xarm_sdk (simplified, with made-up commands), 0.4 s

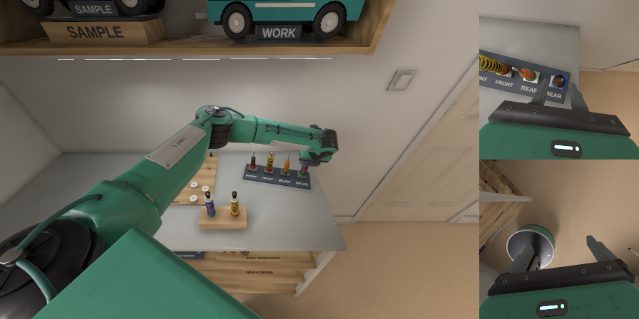R 414 -429 145, 0 0 -100, 0 -100 0, 110. L 783 83 124, 46 19 -87, 39 -92 1, 42. Base. Head 31 41. Camera 128 41 657, 64 38 -66, 51 -86 0
right.set_servo_cartesian([413.5, -428.9, 144.6, -179.9, 0.1, 0.1])
right.set_gripper_position(850)
left.set_servo_cartesian([782.5, 83.0, 123.7, 179.6, -29.9, 23.4])
left.set_gripper_position(326)
base.move(0.0, 0.0, 0.0)
head.move(30.7, 41.4)

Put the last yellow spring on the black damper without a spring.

right.set_servo_cartesian([413.2, -429.0, 144.7, -179.9, 0.1, 0.1])
left.set_servo_cartesian([737.4, 131.4, 164.8, 180.0, -30.0, 23.9])
base.move(0.0, -0.1, 0.0)
head.move(30.5, 41.4)
